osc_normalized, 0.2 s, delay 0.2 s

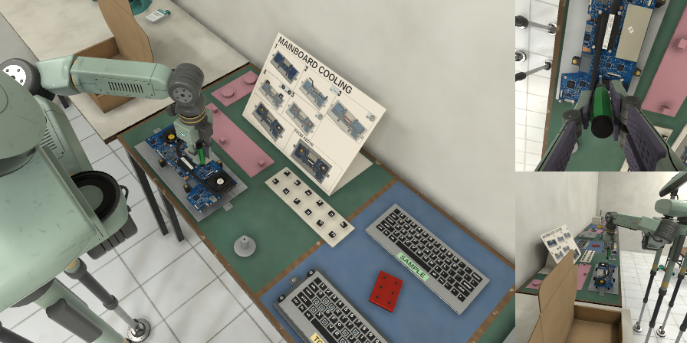R 527 85 151, 0 0 -100, 97 25 0, 20. Base. Camera 223 -519 974, 38 45 -81, 77 -64 0

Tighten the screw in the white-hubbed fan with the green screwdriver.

[-0.001, -0.002, -0.005, 0.001, -0.001, -0.626, 1.00, 0.000, 0.000, 0.000]
